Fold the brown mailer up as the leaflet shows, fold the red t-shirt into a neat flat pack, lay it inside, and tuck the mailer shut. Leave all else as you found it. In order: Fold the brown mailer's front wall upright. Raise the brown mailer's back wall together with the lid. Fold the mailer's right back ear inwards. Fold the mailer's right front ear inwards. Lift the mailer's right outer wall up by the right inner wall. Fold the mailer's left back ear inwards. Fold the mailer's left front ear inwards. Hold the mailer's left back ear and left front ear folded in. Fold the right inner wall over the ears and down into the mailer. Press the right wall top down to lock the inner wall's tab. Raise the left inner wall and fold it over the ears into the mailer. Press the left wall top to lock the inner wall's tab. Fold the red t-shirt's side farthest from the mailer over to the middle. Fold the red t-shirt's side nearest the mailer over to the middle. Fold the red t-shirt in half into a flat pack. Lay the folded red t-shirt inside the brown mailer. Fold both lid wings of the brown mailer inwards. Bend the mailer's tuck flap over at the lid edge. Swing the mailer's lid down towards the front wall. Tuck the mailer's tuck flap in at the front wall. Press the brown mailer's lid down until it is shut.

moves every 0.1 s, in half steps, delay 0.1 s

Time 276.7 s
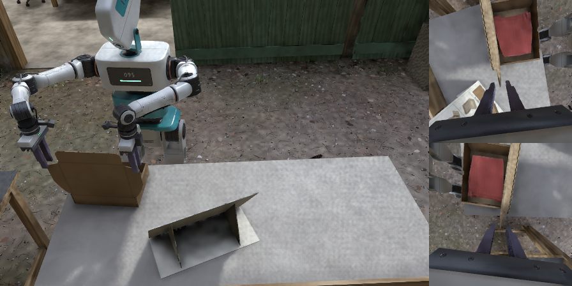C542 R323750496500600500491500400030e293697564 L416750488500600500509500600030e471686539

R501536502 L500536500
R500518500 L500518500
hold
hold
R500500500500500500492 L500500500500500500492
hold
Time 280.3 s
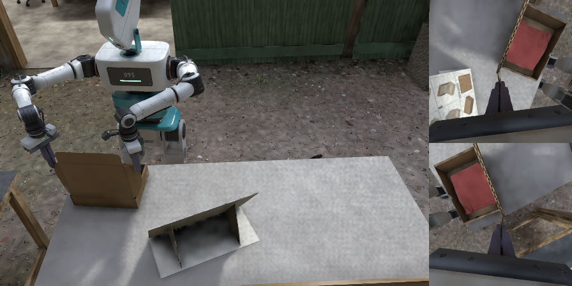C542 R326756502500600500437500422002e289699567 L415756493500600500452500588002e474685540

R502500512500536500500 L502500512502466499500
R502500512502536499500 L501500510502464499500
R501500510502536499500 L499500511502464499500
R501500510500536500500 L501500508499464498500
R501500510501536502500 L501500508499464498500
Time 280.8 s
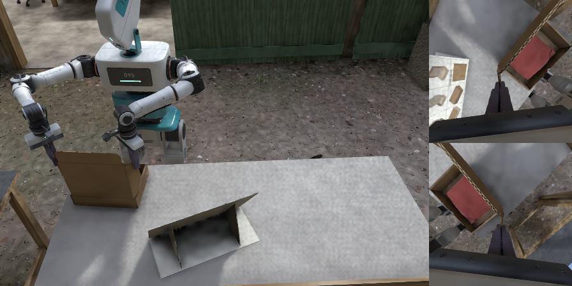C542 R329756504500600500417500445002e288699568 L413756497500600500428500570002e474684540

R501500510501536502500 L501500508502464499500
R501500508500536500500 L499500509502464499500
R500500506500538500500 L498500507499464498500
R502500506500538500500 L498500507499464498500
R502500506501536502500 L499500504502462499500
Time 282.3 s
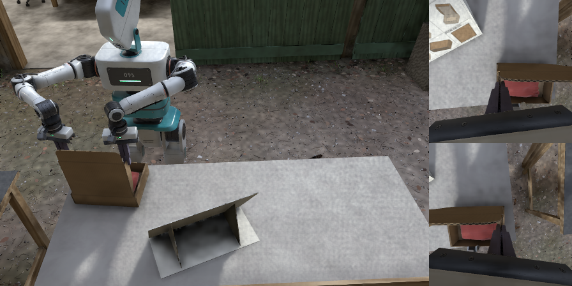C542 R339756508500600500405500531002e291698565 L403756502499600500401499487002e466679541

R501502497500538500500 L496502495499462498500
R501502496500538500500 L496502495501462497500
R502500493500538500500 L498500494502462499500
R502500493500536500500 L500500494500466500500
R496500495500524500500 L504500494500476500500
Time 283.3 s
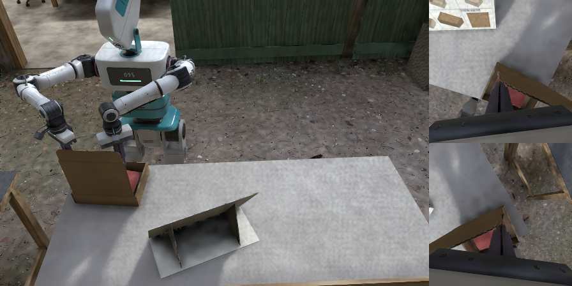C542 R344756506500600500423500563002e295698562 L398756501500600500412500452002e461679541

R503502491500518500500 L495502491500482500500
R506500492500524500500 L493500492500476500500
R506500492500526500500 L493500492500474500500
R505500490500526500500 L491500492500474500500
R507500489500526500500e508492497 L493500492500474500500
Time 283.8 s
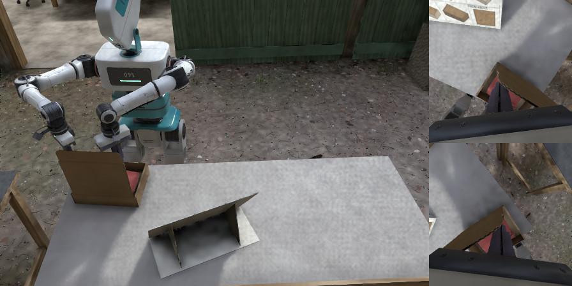C542 R345756504500600500436500577002e297697561 L396756499500600500422500437002e457679541

R507500489500526500500 L493500492500474500500
R506500492500526500500 L493500492500474500500
R504500492500524500500 L493500492500476500500
R504500492500522500500 L493500492500478500500
R504500492497518499500 L496500493498480501500
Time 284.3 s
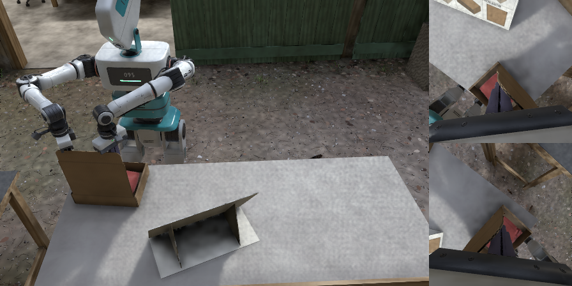C542 R347756502500600500453500589002e300696559 L394756497500600500438500422002e454680541

R503500495497512499500 L497500497498486501500
R501500497500508500500 L499500498
L499500498500498500500
hold
hold
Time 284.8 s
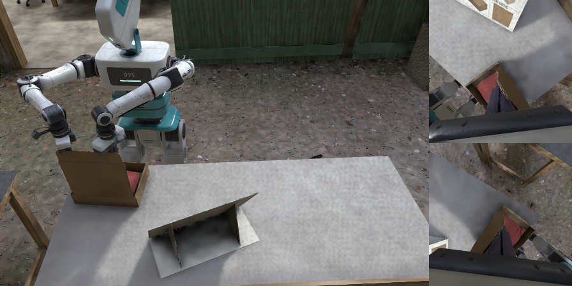C542 R347756500500600500463500593002e301696559 L393756496500600500446500416002e453680541

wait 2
R499500498500504500500 L499500498500494500500
R501500496500508500500 L497500497500492500500
R501500496500510500500 L497500497500490500500
R501500497500510500500 L497500499500490500500
R501500497
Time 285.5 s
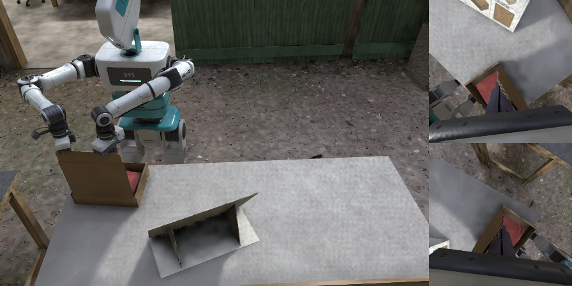C542 R347756500500600500466500594002e301696558 L393756495500600500449500414002e452680541

R502500499
R499500504500494500500 L501500504500506500500
R498500507500482500500 L504500507500520500500
R495500510500472500500 L507500508500530500500
R494500513500466500500 L508500510500534500500
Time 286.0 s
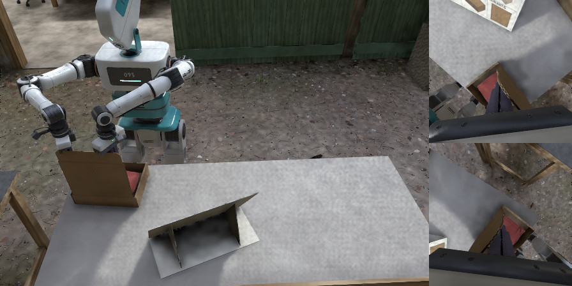C542 R347756501500600500454500589002e300696559 L394756497500600500438500421002e454680541

R492500513500464500500 L510500511500536500500
R492500513500464500500 L512500511500536500500
R491500511502464499500 L512500511500536500500
R491500511502464499500 L511500509502536499500
R489500512500464500500 L513500508502536499500
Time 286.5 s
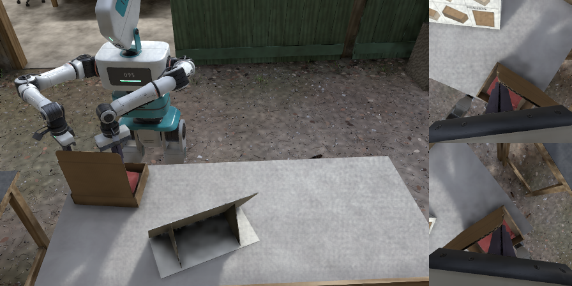C542 R344756504499600500429500570002e297697561 L397756499500600500417500445002e459679541

R489500510500464500500 L513500508500536500500
R488500508500464500500 L513500506500536500500e518496503
R488500508500464500500 L515500506500536500500e515496501
R487500506500464500500 L514500504500536500500e517500501
R487500506502464499500 L514500504502534499500
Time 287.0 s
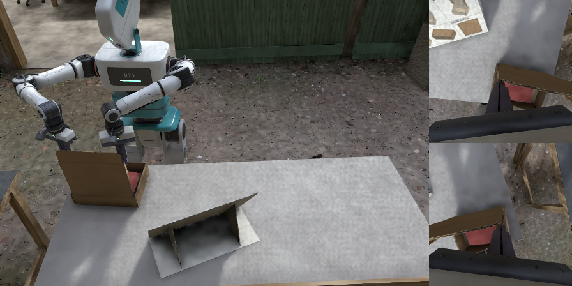C542 R341756507500600499409500542002e293698564 L401756501500600499403500476002e464679541

R485500505502464499500 L515500501502536499500
R485500505500464500500 L515500501500536500500
R484500503500464500500 L515500501500536500500
R486500503500466500513 L515500499500534500513
R492500501500480500500 L508500499500520500500
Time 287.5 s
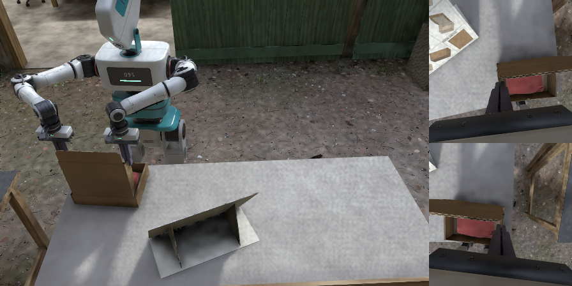C542 R337756508500600500400500508002e290698566 L405756502500600500401500511002e468680541

L502500499
hold
R500500500500500500515 L502500499500500500515
hold
R500498500500500500504 L500498500500500500504
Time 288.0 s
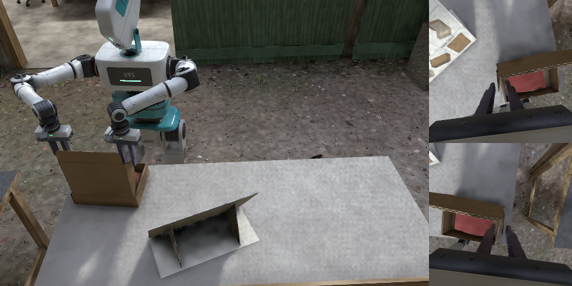C542 R336756508500600500400500502030e289699566 L406756501500600500401500516030e470681541

R498488501 L500488500
R500478500 L500478500
R500482500 L500482500
hold
hold
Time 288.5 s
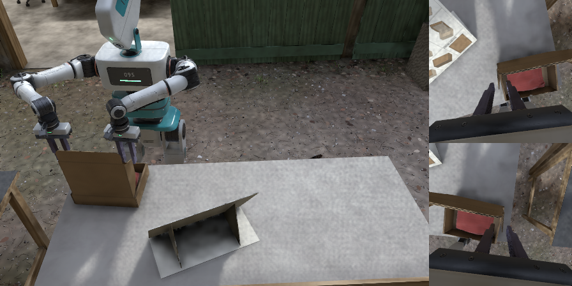C542 R336753508500600499400500502034e290697566 L406753501500600500401500516034e470680541

hold
R500480500 L500478500
R500462500 L500458500
R500454500 L501448502
R499460503500502500500 L500450500500502500500
R494480515501514496500 L494454502500512506500
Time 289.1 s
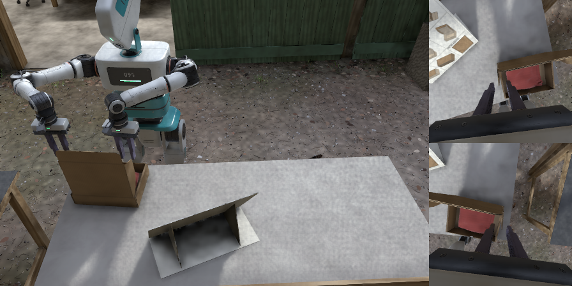C542 R336745508500600499400500502034e291694566 L406744501500600500401500516034e469676543

R491500528499526492503 L491460505497524511500
R486510534499532492500 L489462506494530515500
R486512534501534491505e464504537 L489462506495530516500
R486512534501532489500 L489462506497528516500
R488512534499532490500 L489460504497530516500
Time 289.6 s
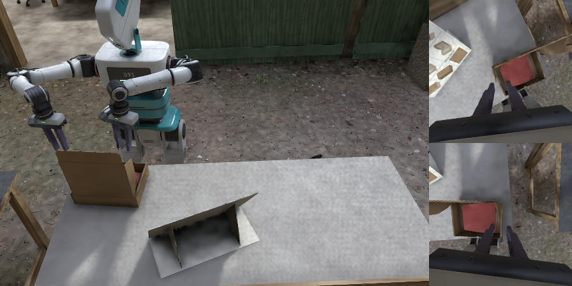C542 R333745515506600499404506525039e283695573 L404734503489599498408490537034e474674544

R487512536499532490500 L489460506497530516500
R488512534501532491504 L487464506497528516500
R494520525504532492500 L482476497493528517500
R497530518506530494500 L475488489491528518500
R501534515507528496500 L472494486489528518500
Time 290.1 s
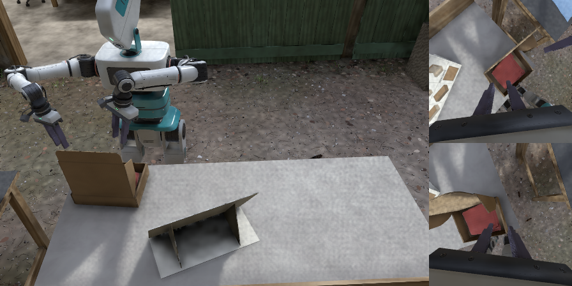C542 R330750524515599495419515556043e274699585 L399724503471596498426479564034e480676545

R501534515507528496505 L472494484489526518500e507514496
R503534514507530496500 L472494486489526518500e504514494
R501534515507530496500 L473492488490526520500
R501534515507528496500 L473492488490528520500
R501534515507528496505 L473492488489528518500
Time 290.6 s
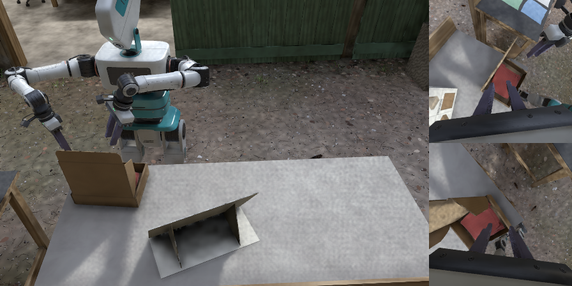C542 R330760528518598497438513578048e272703589 L392722499454589499449475583034e481682543

R503534516507530496500 L471494489491526518500
R503532514506530494500 L471494489491526518497
R501534515506528494500 L473492488490528520497
R501534515507528496500 L473492490490526520500
R506540511505528496500 L470498491489522516500
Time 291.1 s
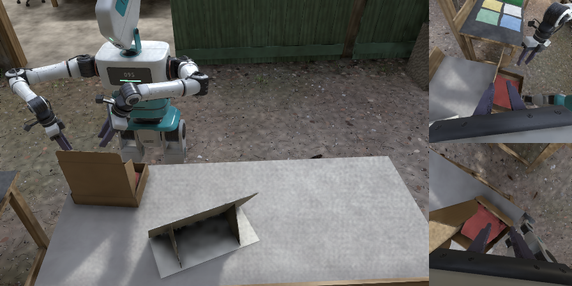C542 R331769532522598498463510592053e269706593 L384720496439579505478477595034e479689540

R508546506506528498503 L465504491487518517500
R508550504508528497500 L463508491487516517500
R509550503507526496500 L466508492489514516500
R510550505505526496500 L466508492489514516500
R510550505506528498500 L466508492487516517500
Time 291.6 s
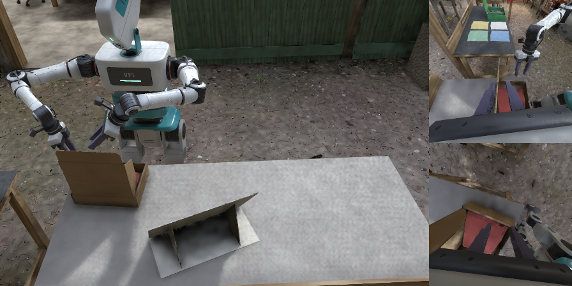C542 R333782534524597498489505599056e269711593 L375721494429570507497487599031e475696538

R510550505506528498500e503508495 L466508492486516515500
R509546503506524498500 L468506494488514515500
R505528503503514497500 L480504496
L493502498499502503500
L500498500
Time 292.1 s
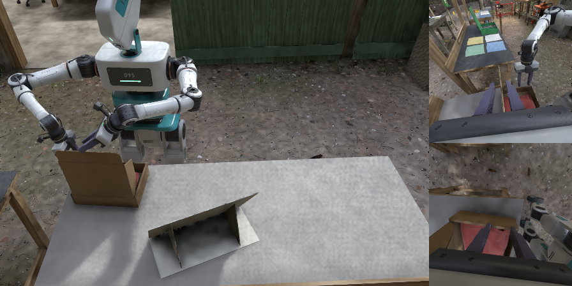C542 R335793535526597498509500600056e270713592 L367723492422562510509496600031e471701536

R500498500500500500500
L502500499
hold
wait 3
R502510499 L494516502498500501500
R500520500 L489530504
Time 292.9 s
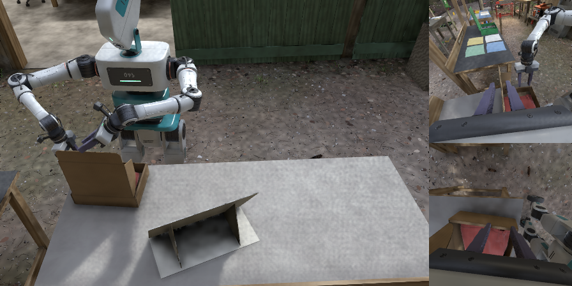C542 R335793535526597497509500600056e270713592 L367723492422562509509497600031e472702536

R499518498 L486536503
R499512498 L484536503
R500512500 L484534503498500501500
R501510502 L487532504
R501510502 L492520501
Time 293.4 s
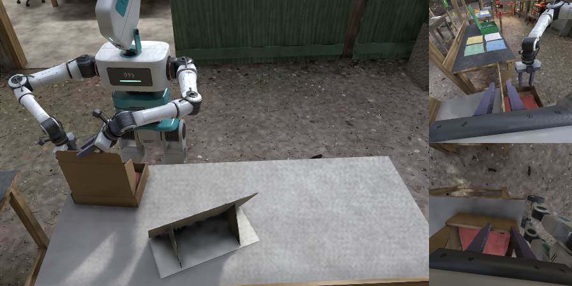C542 R335797535526596497509500600056e270714592 L363732493422562509509498600031e471706536

hold
hold
L500500500500500500492
hold
hold
hold
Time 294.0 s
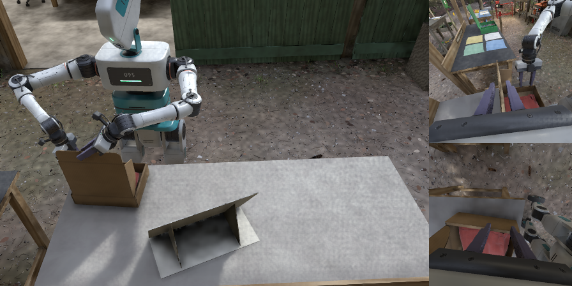C542 R335797535526596497509500600056e270714592 L363734493422562509509498600023e471707536

L499500498500500500492
hold
L497500499500500500494
hold
L500502500500500500497
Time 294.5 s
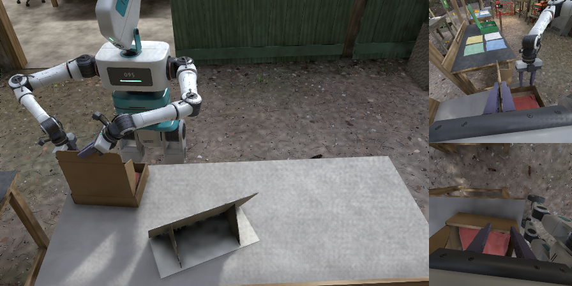C542 R335797535526596497509500600056e270714592 L362734493422562509509498600008e471707536

hold
L500502500500500500497
hold
hold
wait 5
L500502500492500501500
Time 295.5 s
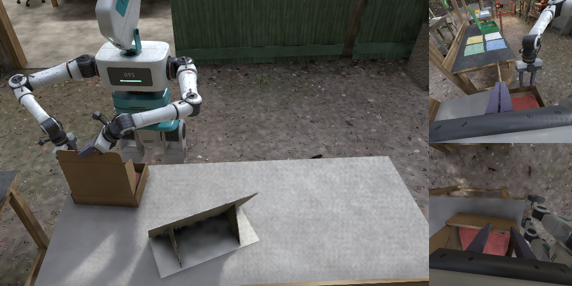C542 R335797535527596497509500600056e270714592 L362734493422562508509499600002e471707536

L501502502484500501500
L501502504478500503500e534492506
L501502504475500502500
L501504502475500502500
L501504502475500502500
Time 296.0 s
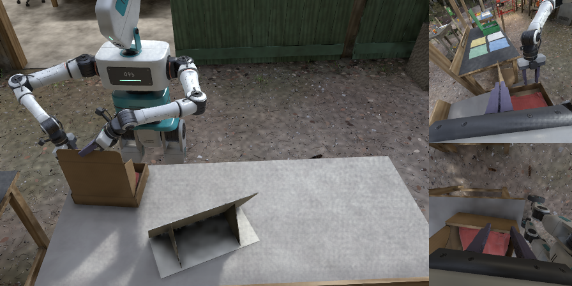C542 R335797535526596497509500600056e270714592 L362734495421561499509514599002e477706537

L501504502473500503500
L500504500473500503500
L502506499473500503500
L502506499472500503500
L502506499473500503500
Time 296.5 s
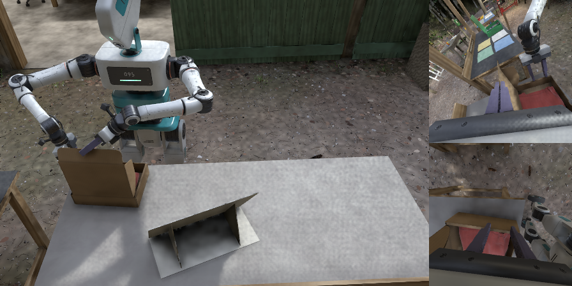C542 R335797535527596497509500600056e270714592 L363735496419557485509536593002e484705539

L500508500473500503500
L499508498473500503500
L500508500473500503500
L500508500473500503500
L500510500473500503500
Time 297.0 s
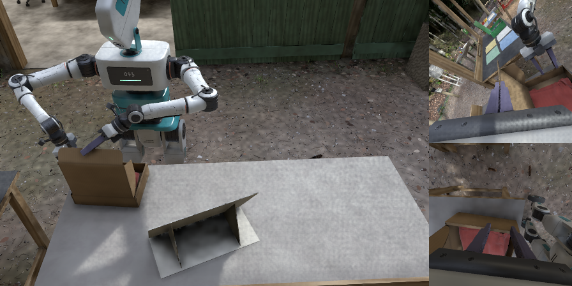C542 R335797535527596497509500600056e270714592 L363736497418550472508558581002e489705541

L499510498475500502500
L499510498475500502500
L499510498475500502500
L499510498475500502500
L497510499475500502500
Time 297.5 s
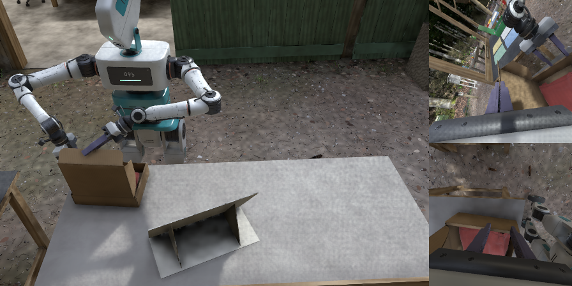C542 R335797535527596497509500600056e270714592 L363737498417540461506576565002e492710542

L497512497473500503500
L499512496475500502500
L499510496475500502500
L497510497475500502500
L497510497475500502500e497562516
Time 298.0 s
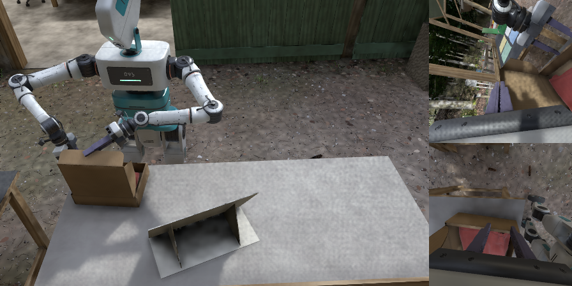C542 R335797535527596497509500600056e270714592 L363740498416526452504590543002e493727545

L496512495475500502500e494572521
L496512495475500502500e489586531
L496510495475500502500e483600544
L496510495475500502500e475602553
L497512492476500504500e474592555
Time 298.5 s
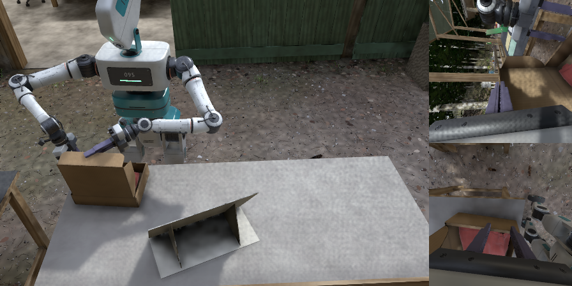C542 R335797535527596497510500600056e270714592 L363742498416513447502598520002e490751555

L497512492474500504500e474576553
L497512492475500502500e474562547
L499510492475498502500e476550542
L499512490475498502500e480540536
L499510490475498502500e481532532
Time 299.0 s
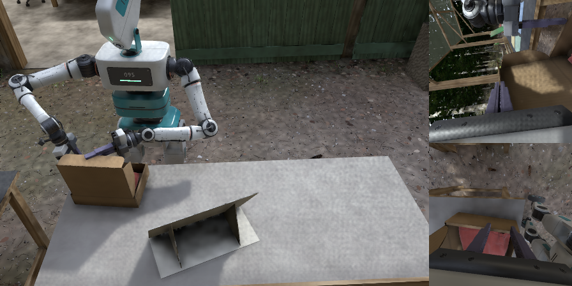C542 R335797535527596497510500600056e270714592 L363745498415498447500600496002e485766567

L499510492476498504500e484526527
L499510492476498504500e487520519
L499510492475498502500e488516515
L499510492478498503500
L500506494486498503500
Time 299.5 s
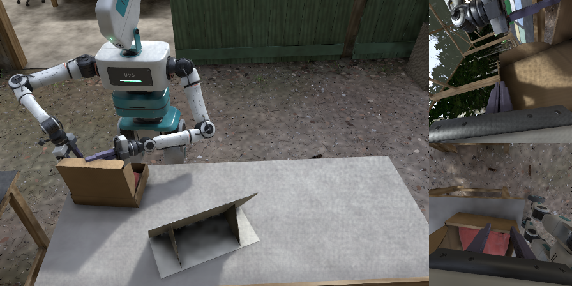C542 R335797535527596497510500600056e270714592 L363747496416483449497596473002e482770571

hold
L499502498500498500500
hold
hold
L500498500510498499500
L499494504520498497500
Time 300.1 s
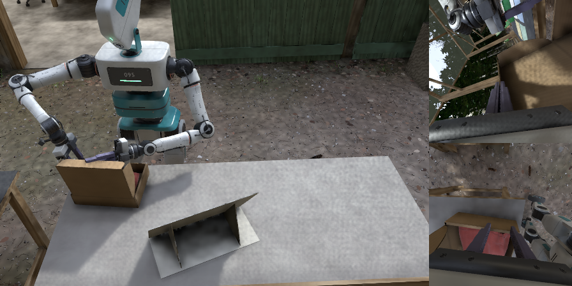C542 R335797535527596497509500600056e270714592 L363748496416482449497595470002e482770571

L500492506523498499500e493508511
L500492506523500499500e484516516
L500492506525500498500e477520518
L500492506523498499500e473518515
L499492504523498499500e475510508
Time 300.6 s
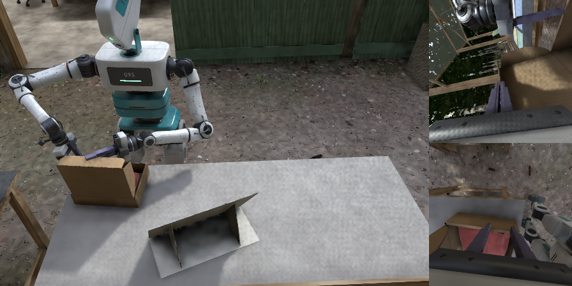C542 R335797535527596497509500600056e270714592 L363745498416497447500600494002e478773573

L499492504523498499500e476506504
L499492504525498498500e477504499
L499492504525500498500e478502492
L499492503523500499500e479498488
L499492504523500499500e482494485
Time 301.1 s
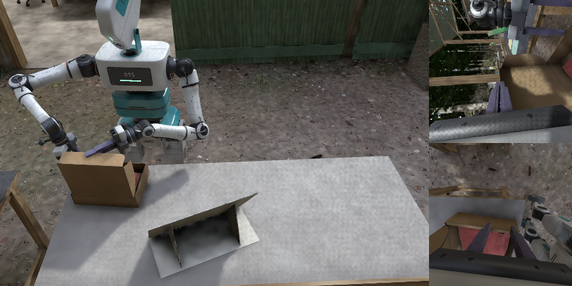C542 R335797535526596497509500600056e270714592 L363743500416510447502599516002e474773572

L499492504525500498500e483490480
L499492503525500498500e493482473
L499492503525500498500e495478472
L499492503525500498500e489482474
L499494503523500499500
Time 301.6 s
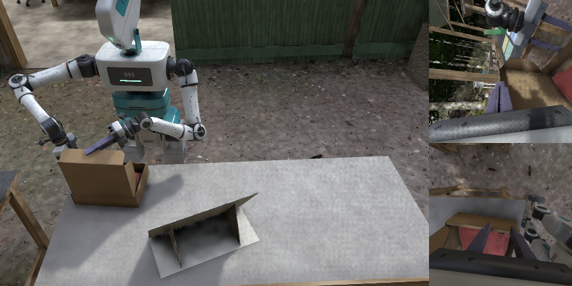C542 R335797535526596497509500600056e270714592 L364740501416526452504591541002e470768565

L499494503520500497518
L498496501514500497500
hold
hold
hold
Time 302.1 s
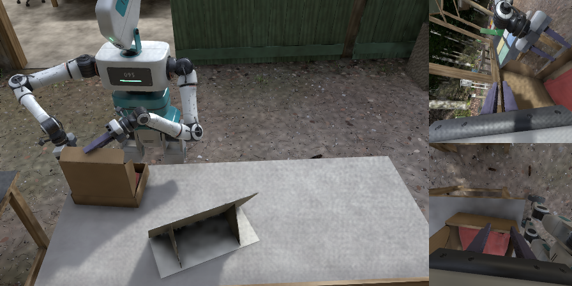C542 R335797535527596497509500600056e270714592 L363739502417533456506585553020e468766561

hold
hold
hold
L497502499
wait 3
L500496500506494498513
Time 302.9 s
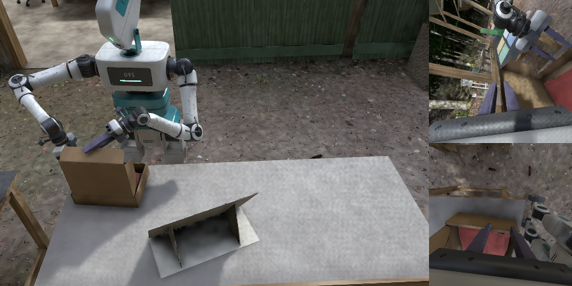C542 R335797535527596497509500600056e270714592 L363739502417533456505585553020e468766561

L501492502511490494526
L499490504513488489500
L499494503515488489529
L501500496517488488500
L505506490520486485511
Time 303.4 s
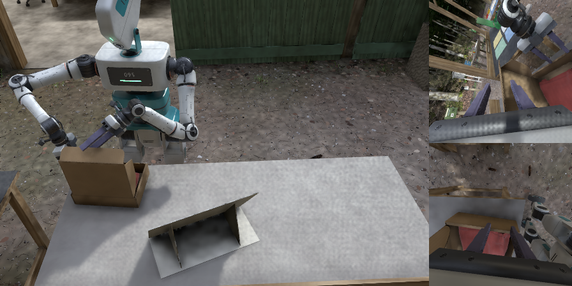C542 R335797535527596497509500600056e270714592 L363737502424544452506578562057e462762557

L506508487521486482500
L504508488523486482512
L505506490523486482500
L505508490521486482506
L508516491521488480500e489452472
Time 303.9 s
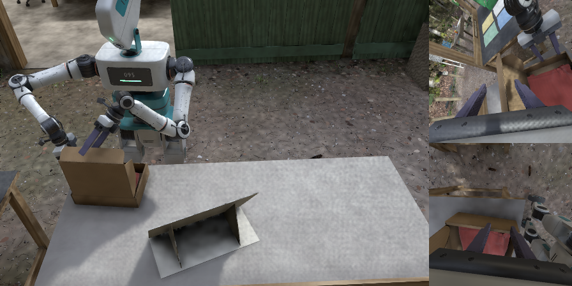C542 R335797535527596497509500600056e270714592 L365739499441567455508560580086e452749548

L509526495519490481507e503450472
L507530496520490483500e502454476
L507532496520490483507e497456480
L508530497519492481500e496456482
L508532499520492483507e493460485
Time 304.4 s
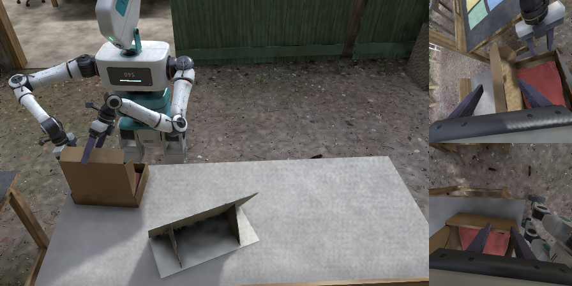C542 R335797535527596497509500600056e270714592 L367747498458584465509542590100e452736541

L510540505520494483500e489474491
L511550513521494480508e488482496
L510554518521494480500e490480495
L511548515520496483500e492480494
L507530508511498490500e497488497
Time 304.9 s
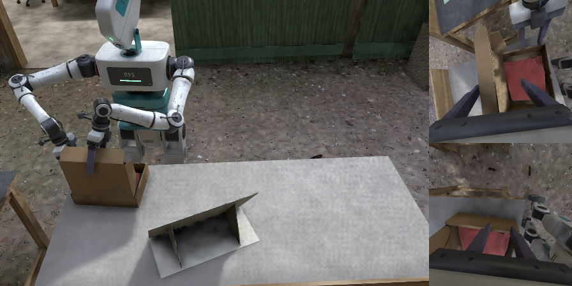C542 R335797535527596497509500600056e270714592 L370758501474594479509524597115e449731539

L503510501
hold
L500500500500500500500
hold
L499500511e505492496
L501500523501500497500e513484494
